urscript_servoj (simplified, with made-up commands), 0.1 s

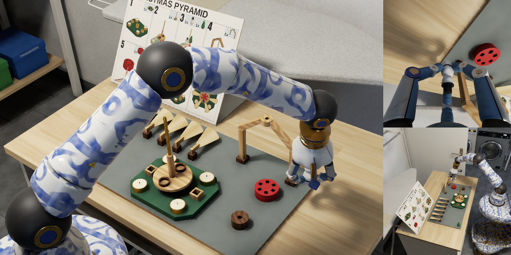R joints 33 46 -13 80 32 51 -142, 543 -334 73, 27 11 -96, 14 98 15, 21, tips 0 -18 146, 16 9 146, -16 9 146. Torso joints 503. Base. Camera -375 -594 959, 67 41 -61, 47 -88 -8
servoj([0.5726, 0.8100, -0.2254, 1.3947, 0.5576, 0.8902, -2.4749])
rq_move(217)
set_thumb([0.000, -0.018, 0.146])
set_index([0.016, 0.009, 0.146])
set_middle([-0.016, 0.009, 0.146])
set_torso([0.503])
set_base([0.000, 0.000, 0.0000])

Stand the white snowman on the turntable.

servoj([0.5015, 0.7212, -0.3331, 1.5760, 0.6393, 0.7644, -2.2917])
rq_move(244)
set_thumb([0.000, -0.011, 0.143])
set_index([0.006, 0.003, 0.141])
set_middle([-0.007, 0.003, 0.141])
